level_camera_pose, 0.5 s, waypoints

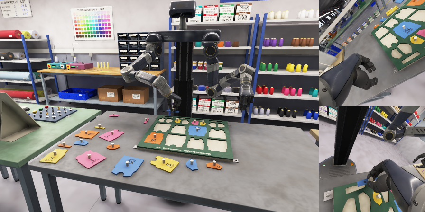R 86 437 1194, 1 100 10, 83 -6 56, 3, tips 15 37 124, 25 55 125, 6 56 125, -10 42 58, -22 41 53. L 498 394 1101, 0 100 0, 26 0 97, 21, tips 15 -28 125, 23 -65 125, 6 -65 125, -10 -41 66, -21 -39 60. Base. Camera 513, 0 33 94, 100 1 0
R521609548501600510583494556003t500500500i500500500m500500500r500500500l500500500 L624599525500600500526500597021t500500500i500500500m500500500r500500500l500500500 B500500500

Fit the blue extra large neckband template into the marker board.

R539612543502599511583492555000t501507498i499496499m500498499 Lt500499499i500501500m500501500l501500500
